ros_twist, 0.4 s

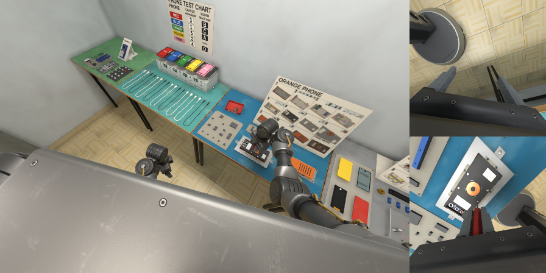R 547 -172 93, 0 0 -100, -85 -52 0, 16. L 309 288 63, 0 0 -100, 80 60 0, 94. Base. Camera 114 18 842, 50 13 -86, 26 -97 0

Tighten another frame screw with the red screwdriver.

right_twist: {linear: {x: 0.004, y: 0.000, z: 0.000}, angular: {x: -0.01, y: 0.01, z: -2.01}}
right_gripper: {position: 0.000}
left_twist: {linear: {x: 0.000, y: 0.000, z: 0.000}, angular: {x: 0.00, y: 0.00, z: 0.00}}
left_gripper: {position: 0.094}
cmd_vel: {linear: {x: 0.000, y: 0.000}, angular: {z: 0.000}}
